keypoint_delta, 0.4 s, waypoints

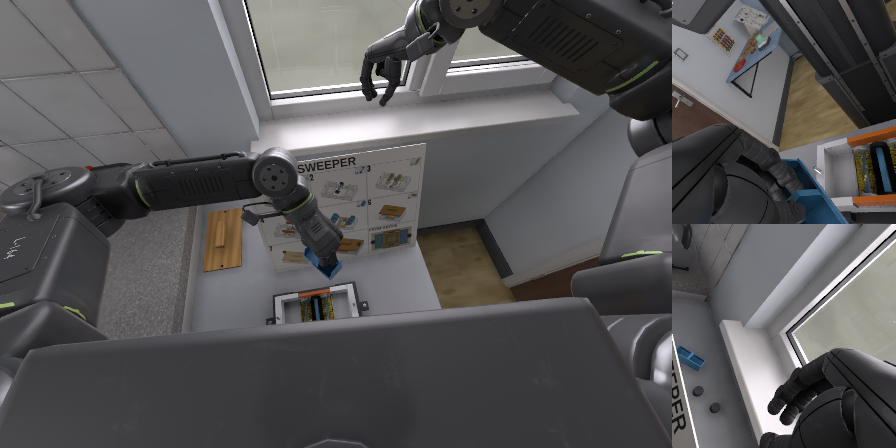R 77 272 411, 0 100 0, -71 0 71, 14, tips 13 26 104, 20 52 105, 5 53 105, -9 34 55, -18 33 50. L -29 465 169, 5 100 -1, -68 5 73, 1, tips 13 -32 105, 20 -46 105, 5 -45 105, -9 -36 47, -18 -35 43. Base. Head -5 62. Camera 652, 0 88 47, 100 0 0

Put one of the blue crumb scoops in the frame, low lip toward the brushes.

R501500500502500497496500503t500501500m499500500r500500499l500500500 L541579436510500492488500490t500487496i499505498m500509495r500501500l501501501
